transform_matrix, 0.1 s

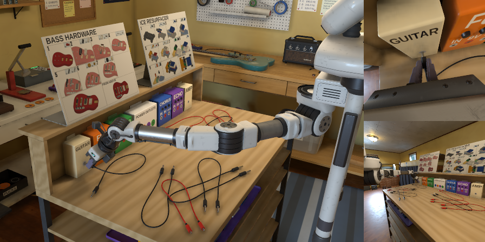R 922 402 904, 62 -1 -79, -1 -100 0, 12. Base. Camera 67 1304 1600, 43 -81 -39, -87 -48 3
matrix: 0.786 -0.013 0.618 0.922 -0.008 -1.000 -0.010 0.402 0.618 0.003 -0.786 0.904; gripper: 0.012
base: 0.000 0.000 0.000

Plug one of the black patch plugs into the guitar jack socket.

matrix: 0.782 -0.009 0.623 0.936 -0.007 -1.000 -0.006 0.402 0.623 0.000 -0.782 0.904; gripper: 0.000
